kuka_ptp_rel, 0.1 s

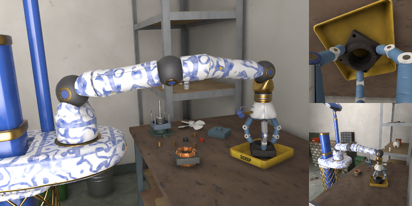R joints 27 76 54 36 -53 81 -60, 696 -147 57, 1 -1 -100, 47 88 0, 70, tips 0 -42 147, 36 22 147, -39 21 147. Torso joints 513. Base. Camera 117 -959 420, 22 95 -21, 97 -24 -5

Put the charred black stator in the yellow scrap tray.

PTP_REL {A1 -0.09, A2 -0.51, A3 0.03, A4 -0.14, A5 0.24, A6 0.55, A7 -0.05}
GRIP(82.6)
